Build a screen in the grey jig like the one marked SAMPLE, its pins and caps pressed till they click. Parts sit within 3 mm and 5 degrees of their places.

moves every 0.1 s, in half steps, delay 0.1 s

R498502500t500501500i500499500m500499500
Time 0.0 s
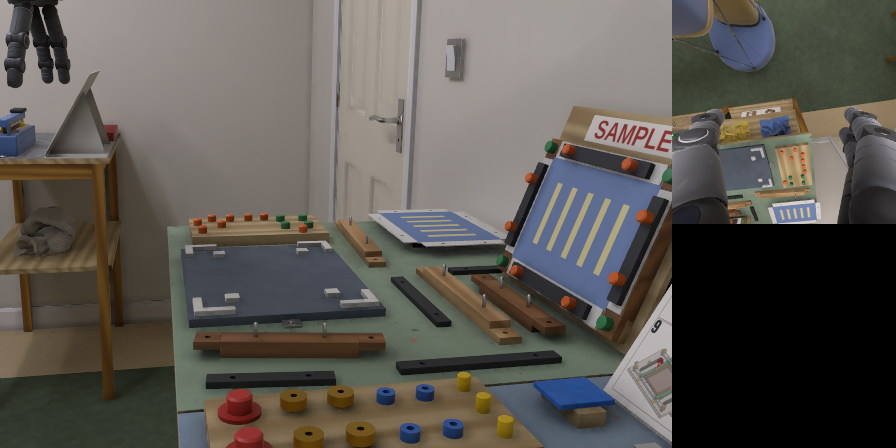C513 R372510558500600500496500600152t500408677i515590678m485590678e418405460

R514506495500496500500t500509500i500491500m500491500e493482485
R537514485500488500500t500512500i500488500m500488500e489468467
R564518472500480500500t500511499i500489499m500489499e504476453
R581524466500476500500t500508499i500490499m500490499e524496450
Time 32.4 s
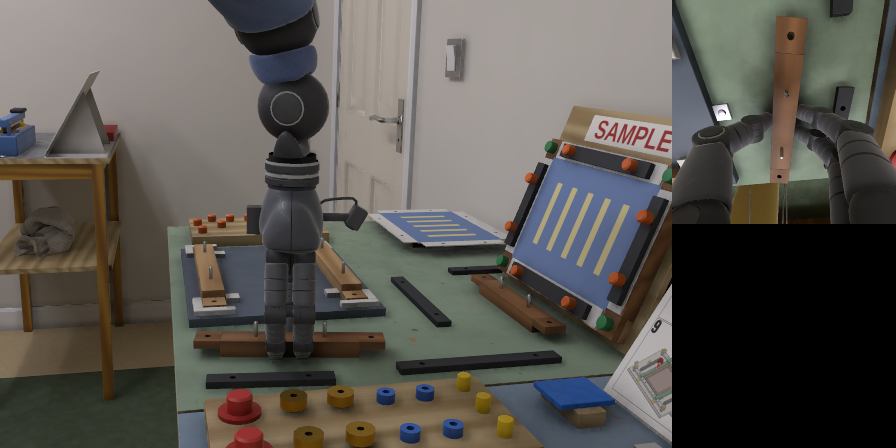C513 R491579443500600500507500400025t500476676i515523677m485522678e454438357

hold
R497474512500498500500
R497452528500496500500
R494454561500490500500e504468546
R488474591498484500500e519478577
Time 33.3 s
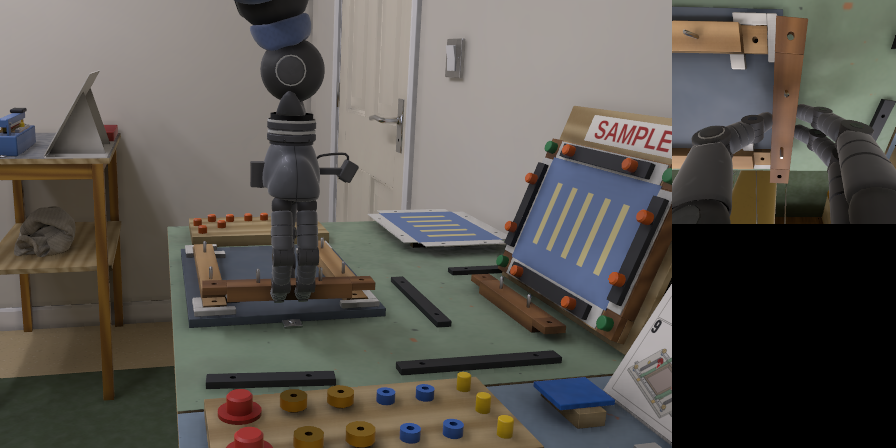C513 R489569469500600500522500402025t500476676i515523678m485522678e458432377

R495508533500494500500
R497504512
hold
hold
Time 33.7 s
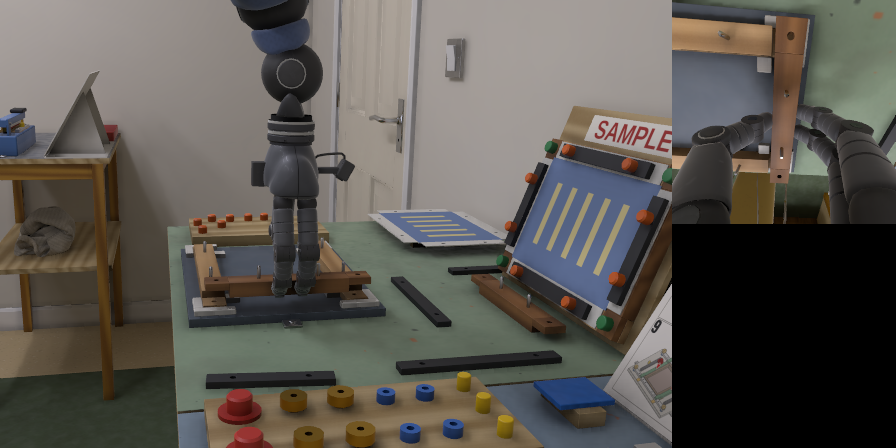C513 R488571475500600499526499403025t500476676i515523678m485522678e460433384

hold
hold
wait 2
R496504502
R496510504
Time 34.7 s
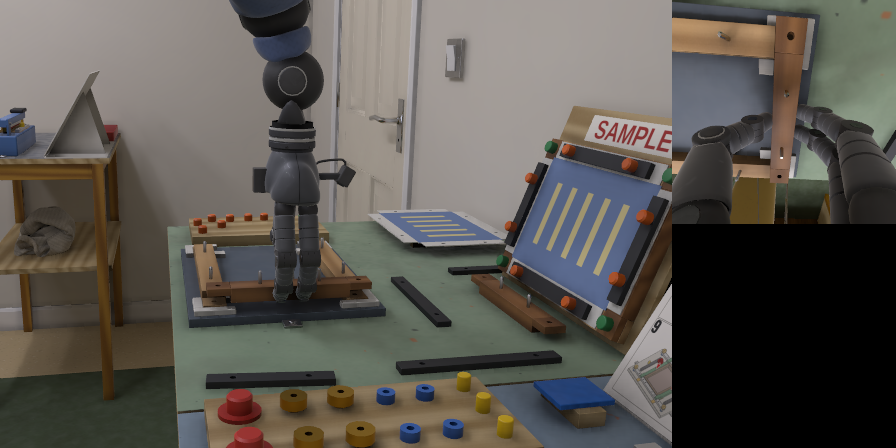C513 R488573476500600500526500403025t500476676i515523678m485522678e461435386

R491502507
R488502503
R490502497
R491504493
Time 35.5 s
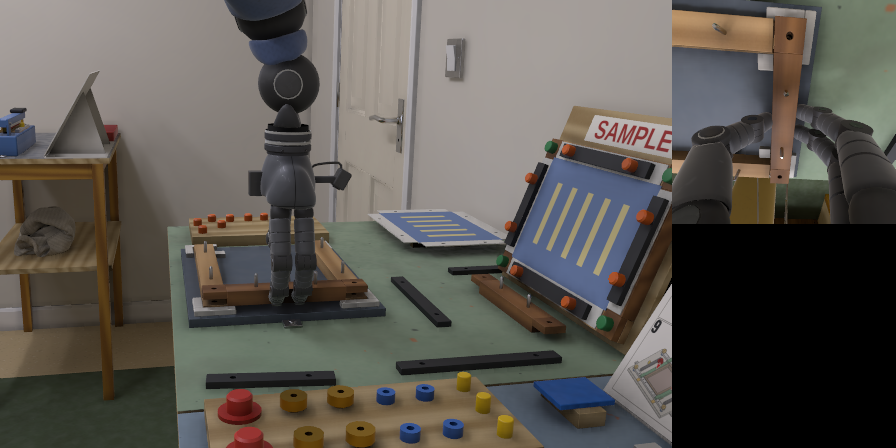C513 R487574476500600500526500403024t500476676i515522678m485522678e461435385

R505502508
R501502510
R499504510
R495504509
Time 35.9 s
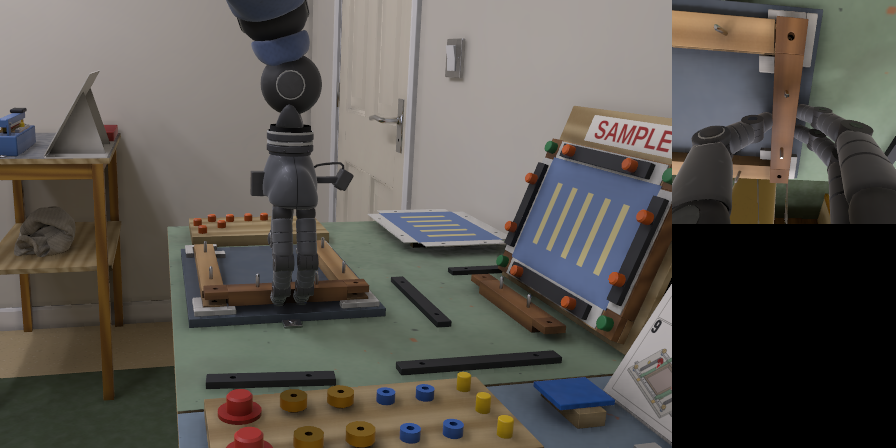C513 R488574476499600499526500403024t500476676i515523678m485522678e461436386

R496506504
R498508500
R498506500
hold
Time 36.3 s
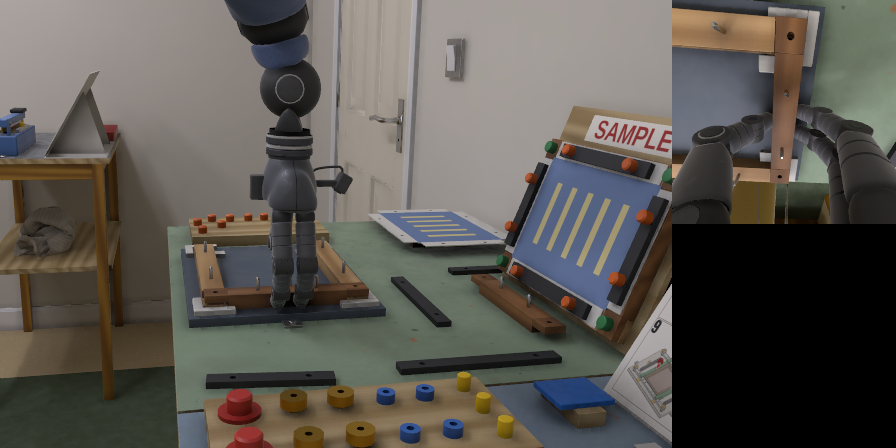C513 R487575476500600500526500403024t500476676i515523678m485523678e462436386

hold
R498502502t500512496i500490497m500489497
Rt500504499i500497499m500496499
Rt500499500i500501500m500501500
Rt500498500i500502500m500502500
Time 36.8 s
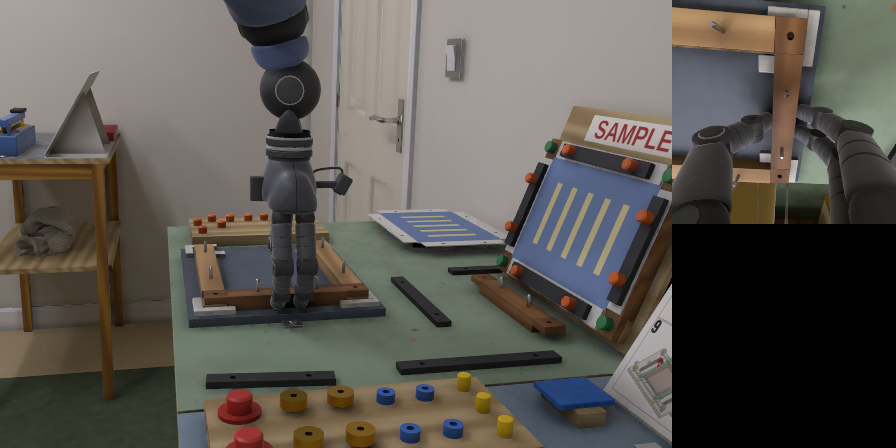C513 R487576476500600500526500403026t500475676i515524678m485523678e462437386

Rt500497500i500503500m500503500
Rt500496500i500504500m500504500
Rt500493500i500506500m500509500
Rt500495500i500505500m500509500
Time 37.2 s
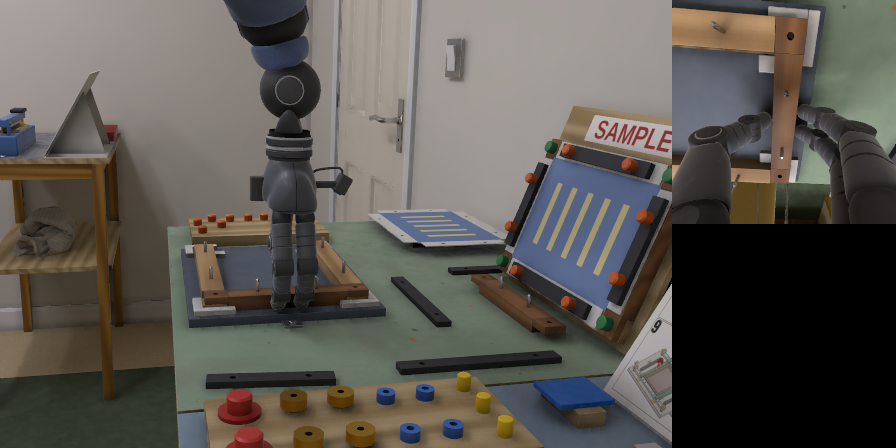C513 R487576477500600500526500403034t500471676i515527678m485527678e462437386

Rm500508499
Ri500502500
Rm500500499
Rm500498500
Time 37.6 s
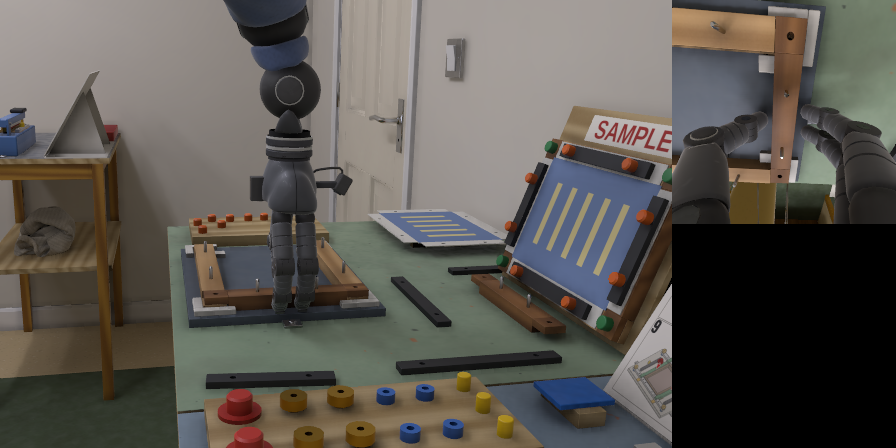C513 R487576477500600500526500403044t500467676i515532678m485535677e462437386

Rm500497501
hold
hold
R504474502500502500500e492480501
R518452502500506500500e486468501
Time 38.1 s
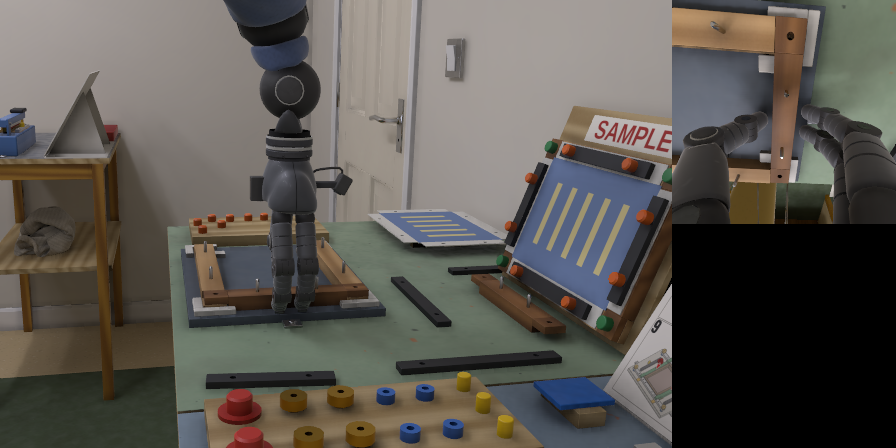C513 R488575476500600500525500403043t500467676i515532678m485532678e462437386

R549454504500514500500
R581472505500524500500
R599488505500530500500
R603496505498532500500
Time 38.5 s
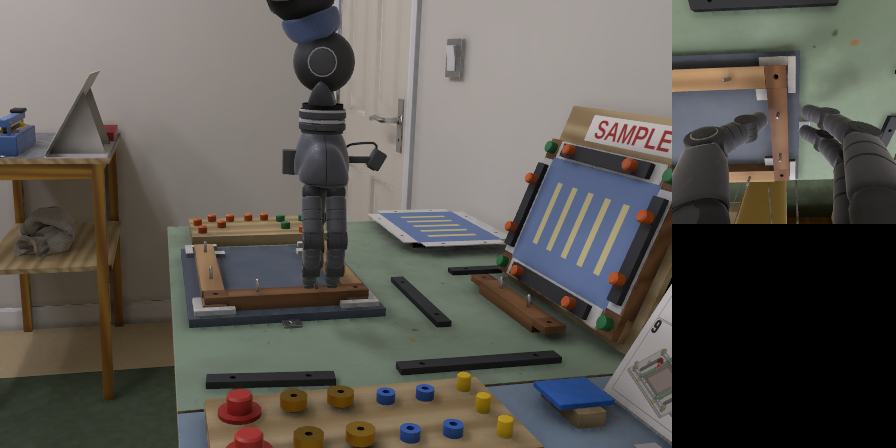C513 R500567477499600500513500401043t500467676i515532678m485532678e460433387

R605498506500534498500
R603498505500532496500e516524541
R605498504500532498500e515524549
R605498506500532498500
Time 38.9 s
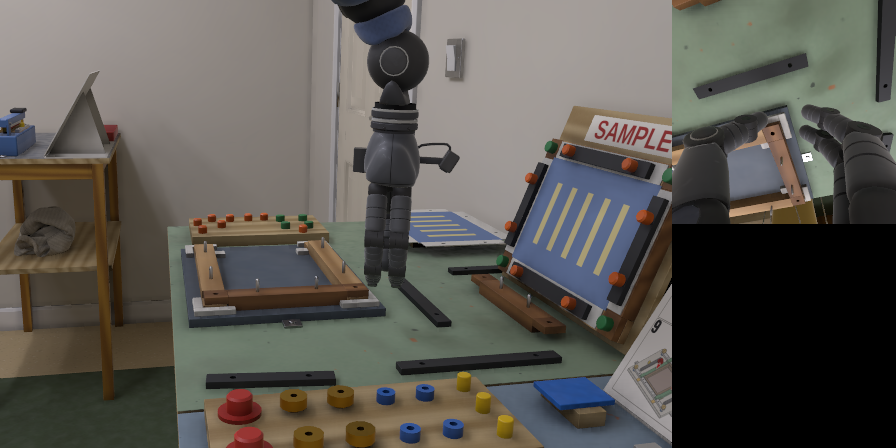C513 R523566478499600500488500401043t500467676i515532678m485532678e464438394

R603500507500532496500
R603498505498532496500
R603500505498534498500
R599502505500532498500
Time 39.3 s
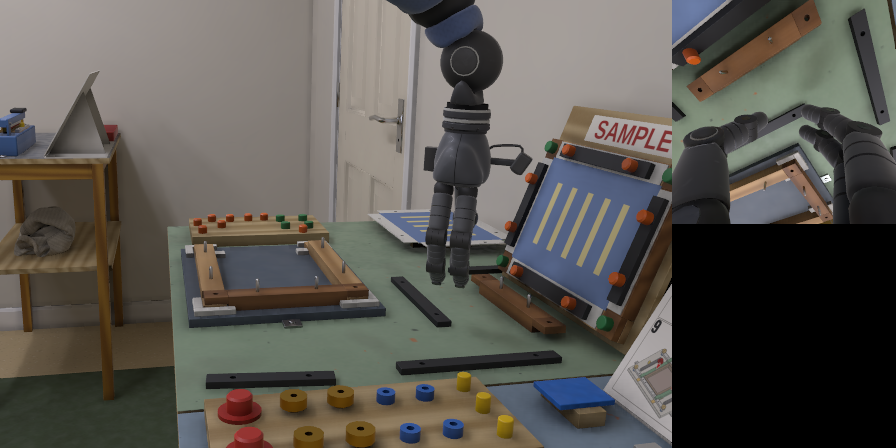C513 R546565478499600500465500406043t500467676i515532678m485532678e467445407

R579508505500524496500
R555512503498516496500
R526510504498510496500
hold
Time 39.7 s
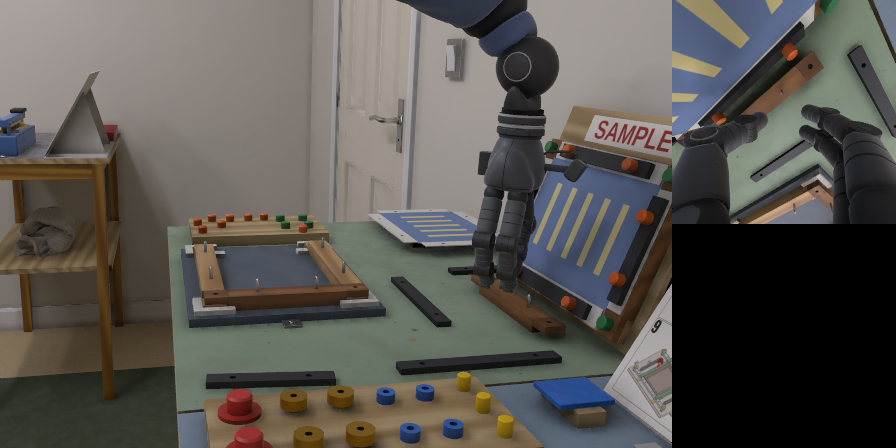C513 R562567479499600500450500413043t500467676i515532678m485532678e469455422

hold
hold
hold
hold
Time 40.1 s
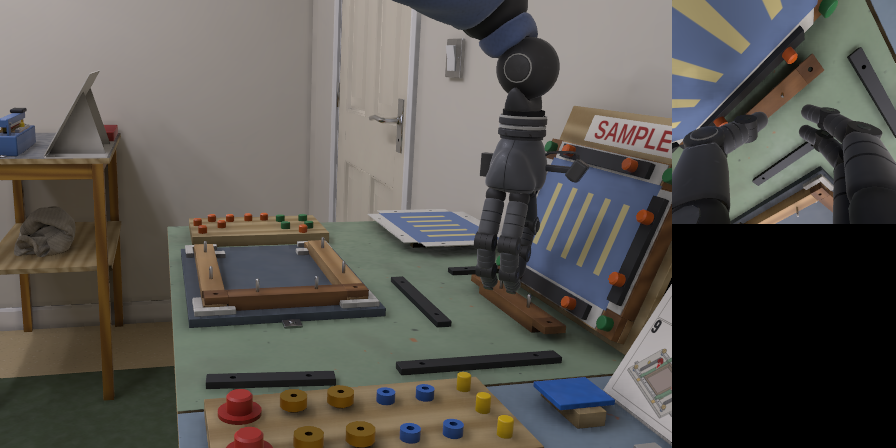C513 R562567479500600500449500414043t500467676i515532678m485532678e469456422

hold
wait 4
R498520500
R498536500500498500500
R498538500
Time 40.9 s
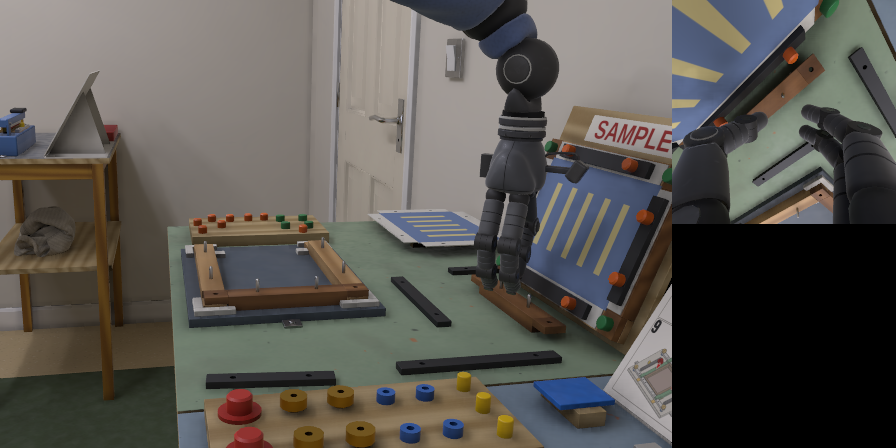C513 R562568479500600500449500414043t500467676i515532678m485532678e469457422

R496524502
R488514503
R480508504
R474508504
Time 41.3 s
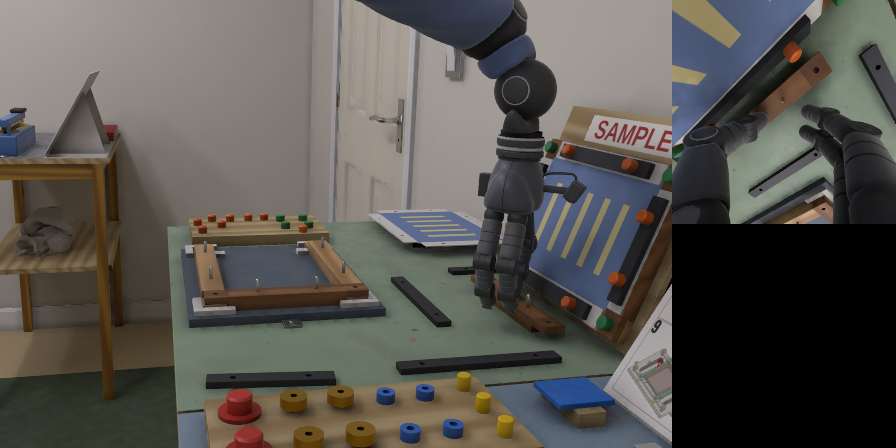C513 R561573479500600500450500413042t500467676i515532678m485532678e470459421

R470508505t500499501
R468508505
R468508505
R468508505t500499501
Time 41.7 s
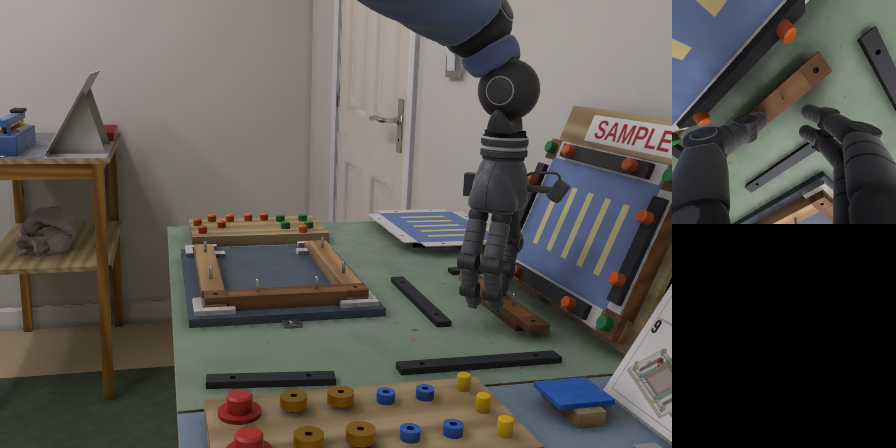C513 R556574480501600500450501414043t500467676i515532678m485532678e470457416

R470508505
R478508504
hold
hold
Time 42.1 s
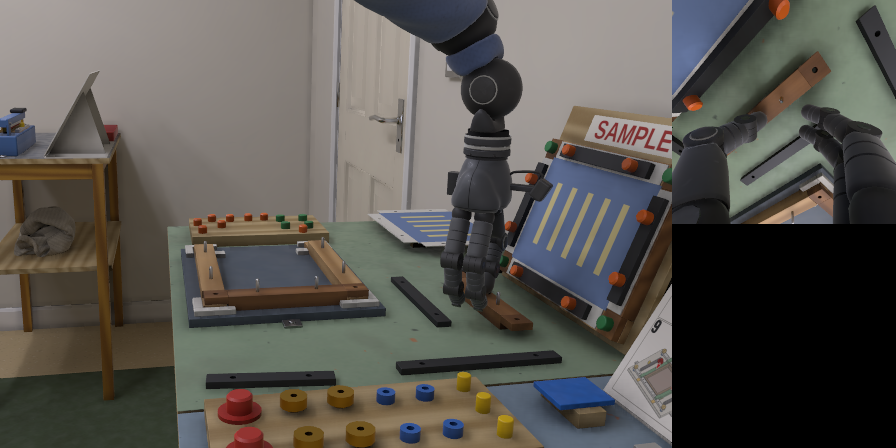C513 R552574480501600501450501414044t500466677i515532678m485532678e470456412

hold
R496494502498508502500
R499480506498516502500
R503474510498524500500
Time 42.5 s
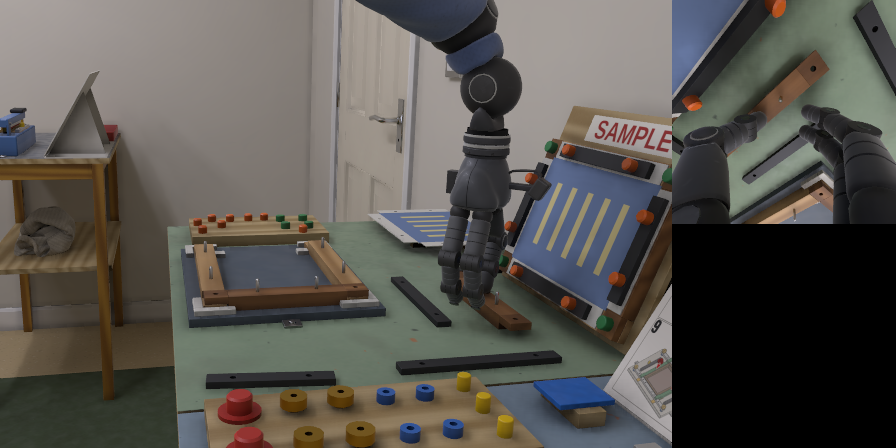C513 R551573480500600501446501416044t500466677i515532678m485532678e470456412

R503478512498530500500t500501500
R505486514500534500500t500501499
R505490514500536500500
R505492514500536500500
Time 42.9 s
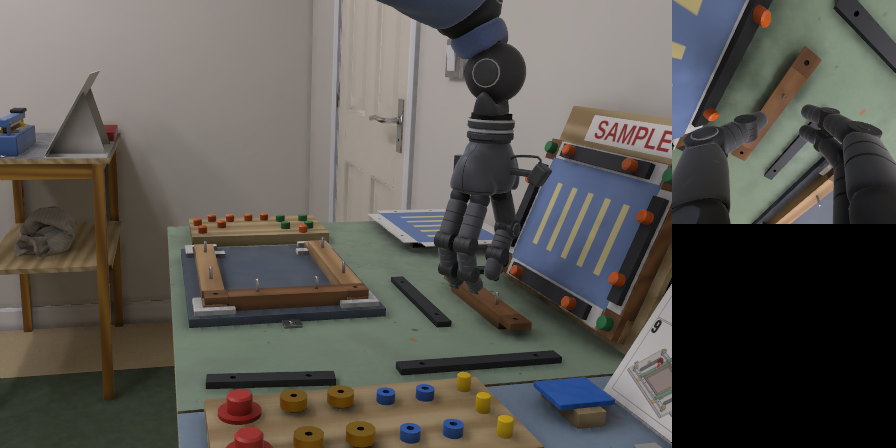C513 R553568483500600500429500430043t500467677i515532678m485532678e470456414

R505492514498536500500
R505494514498536500500
R505494514500536500500
R505498512500534500500e498502524
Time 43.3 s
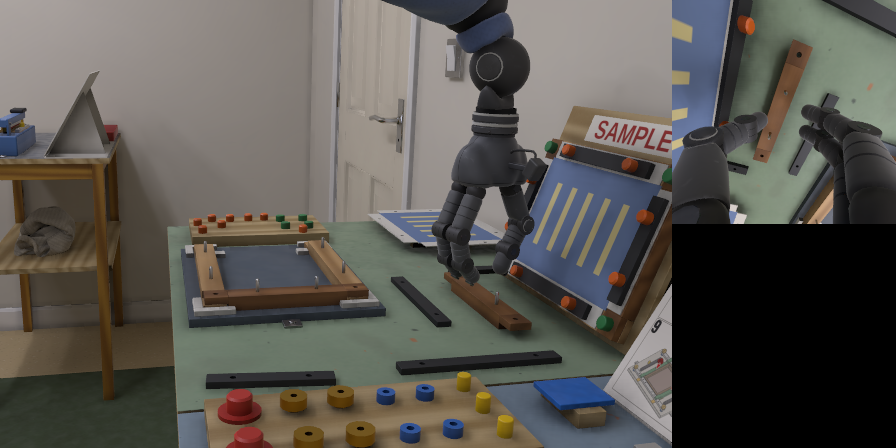C513 R554567485500600500412500452043t500467676i515532678m485532678e470458418

R505500510500532500500e497494528
R503502512500526498500
R503506508500518498500
R500506504500510500500
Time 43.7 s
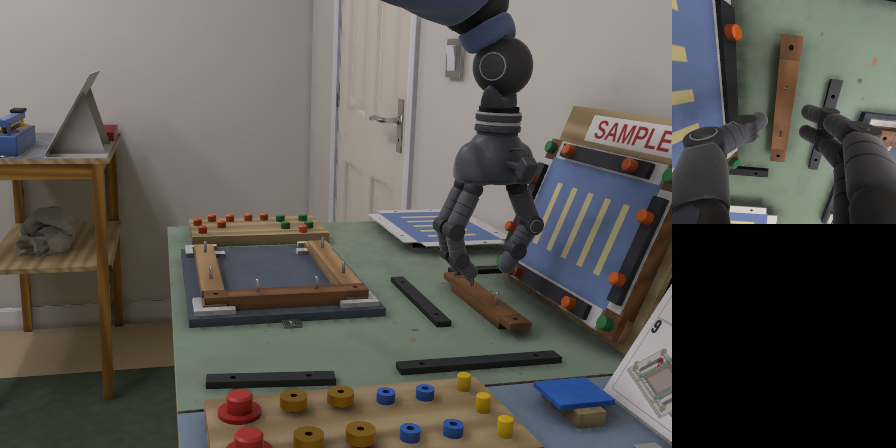C513 R556567487500600500404500472043t500467676i515532678m485532678e470458422

hold
hold
hold
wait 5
R496520502
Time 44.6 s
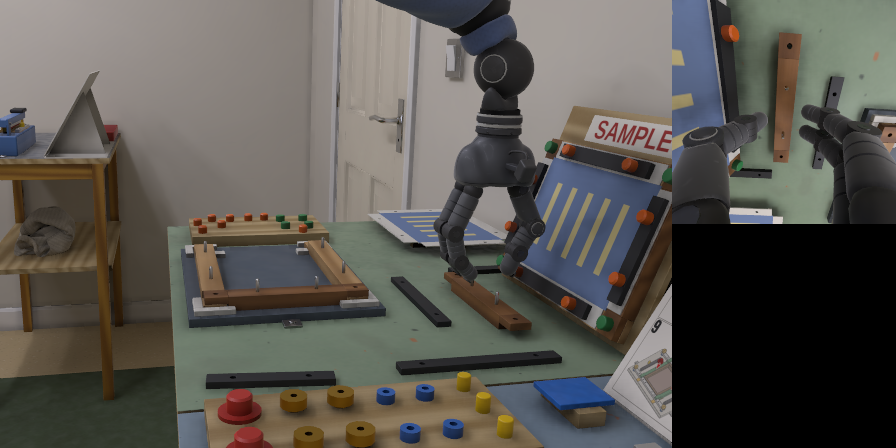C513 R556567488500600500403500475043t500467676i515532678m485532678e470459422

R494538503
R496544502
R498536500
R496530500
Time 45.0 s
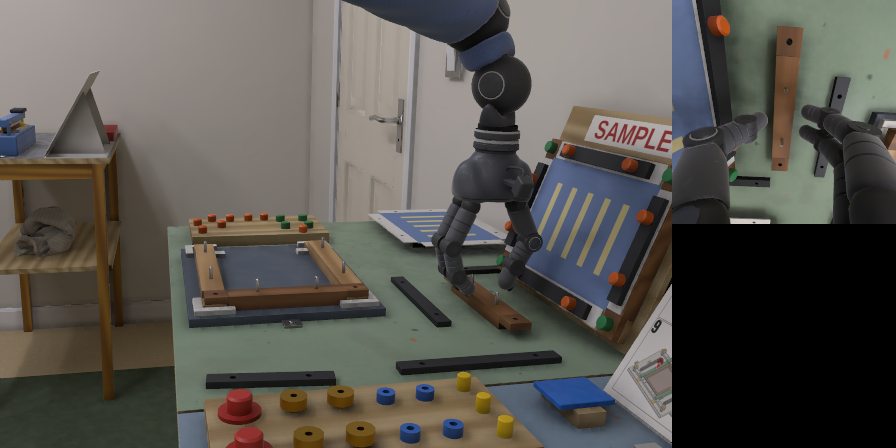C513 R556573488500600500403500474043t500467676i515532678m485532678e471463422

R496522502
R498512502
hold
hold
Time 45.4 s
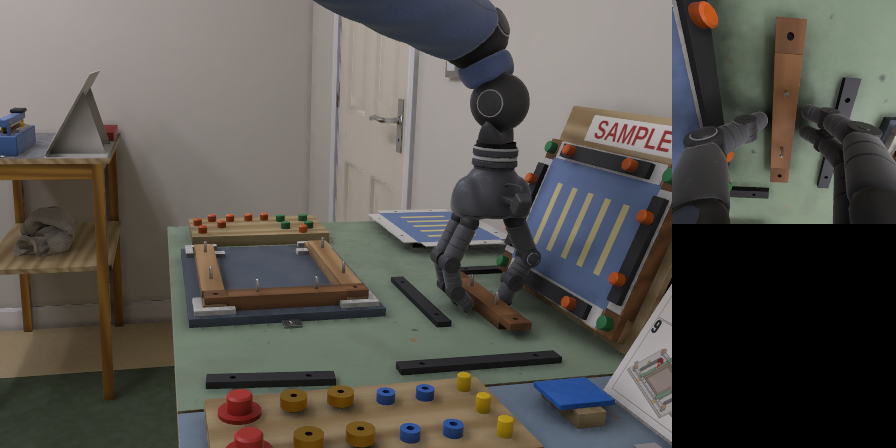C513 R556578488500600500403500474043t500467676i515532678m485532678e471466422

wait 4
R496498500
hold
hold
R498500502
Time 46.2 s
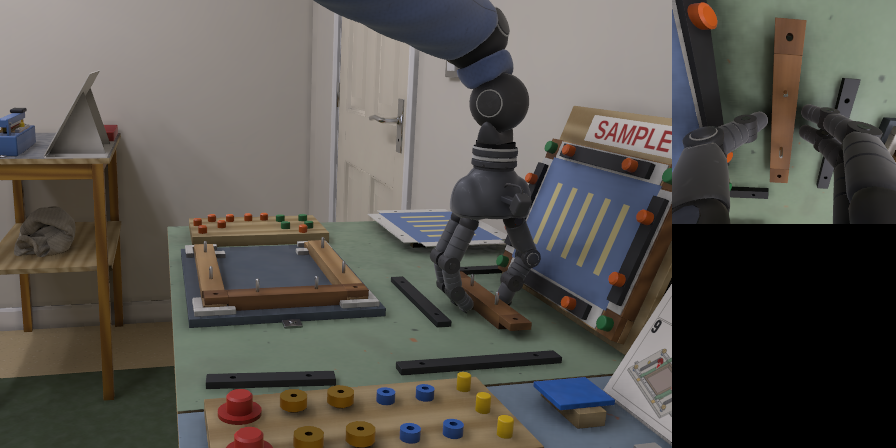C513 R555578488500600500403500475043t500467676i515532678m485532678e471466422

hold
Rt500504500i500495500m500494500
hold
Rt500504500i500495500m500494500
Rt500504500i500495500m500494500
Rt500504500i500495500m500494500
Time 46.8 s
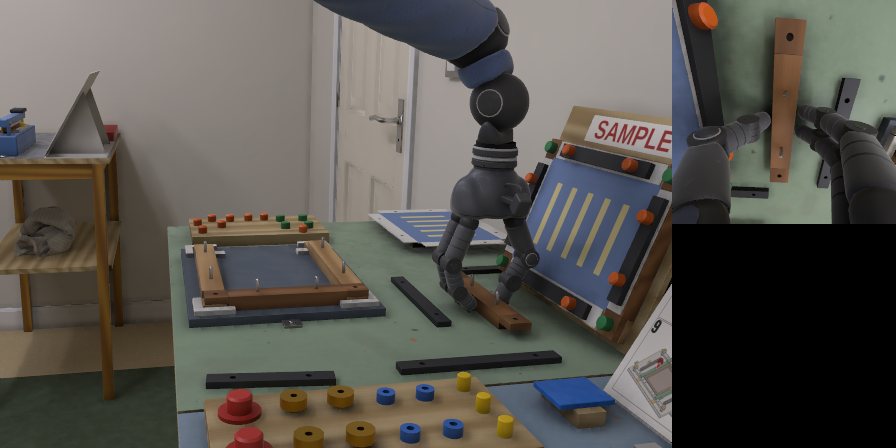C513 R555578488500600500403500475033t500471676i515527678m485526678e471466422

Rt500504500i500495500m500494500
Rt500499500i500495500m500499499
Rt500501500i500499500m500498499
Rt500507498i500496498m500494498
Rt500515495i500492497m500489497
Rt500519493i500488495m500486495
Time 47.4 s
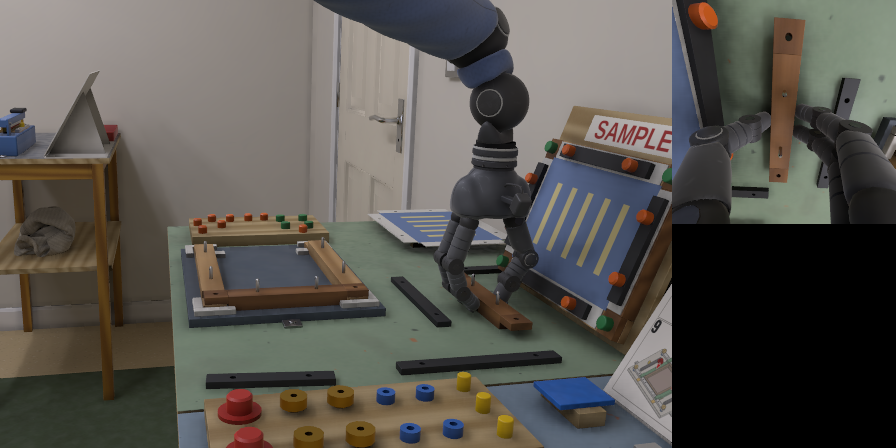C513 R555578488500600500403500475027t500473677i515523678m485522678e471466422

Rt500517494i500488496
Ri500487496
hold
hold
R494474505498504500500
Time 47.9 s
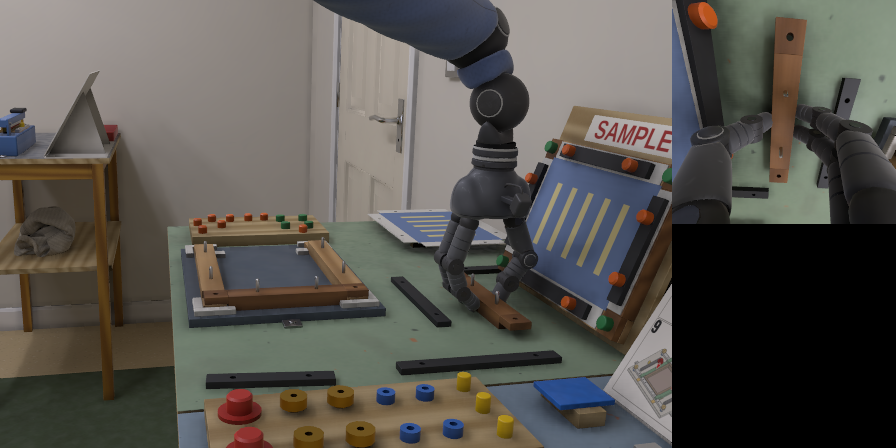C513 R555578488500600500403500475025t500475676i515522678m485521678e471466422

R487448509498508500500
R464438525500518498500e493460493
R441452538500528500500e489450491
R430470545500534500500e491462495
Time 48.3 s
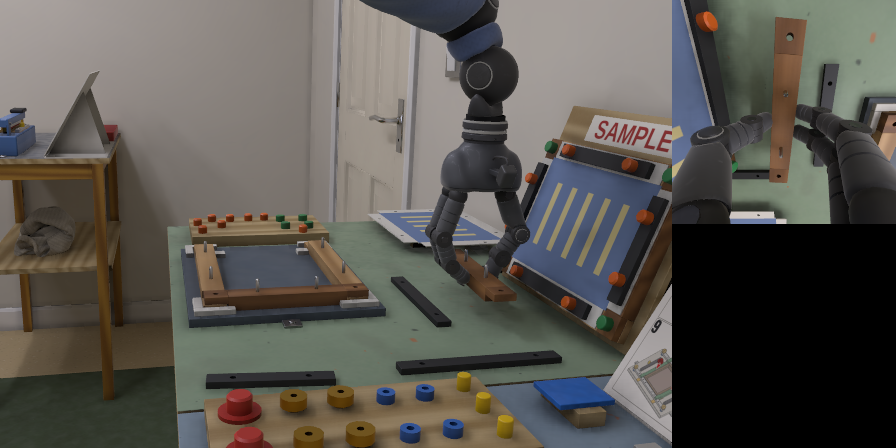C513 R550568491501600500401501484025t500475676i515522678m485521678e470460420

R426486547500538500500e494474499
R424494549500538502500e492474503
R424494549500538502500
R424492549500538502500e497490506
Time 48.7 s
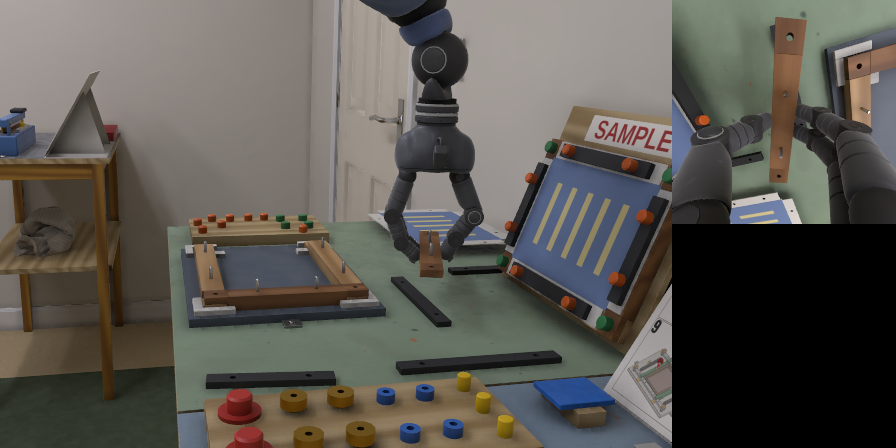C513 R535565501501600500401501512025t500475676i515522678m485521678e468452418

R426494549500538502500e493484513
R426494549500538500500e495488514
R424494549500538500500e497494514
R428494547500536502500e494484521
